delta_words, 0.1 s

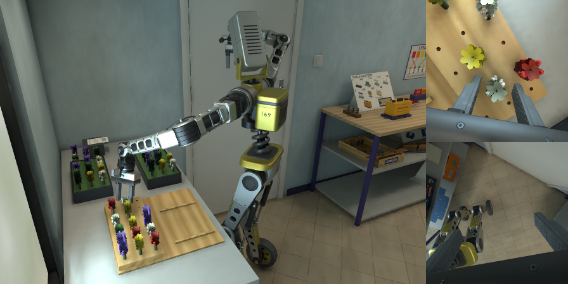R 115 364 1923, 0 100 0, 45 0 89, 110. L -360 752 1094, -10 97 -24, -93 0 36, 48. Base. Camera 839, 0 41 91, 100 0 0

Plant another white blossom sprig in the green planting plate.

R right 0 L right 0 tipaway 0 close 40 B500500500
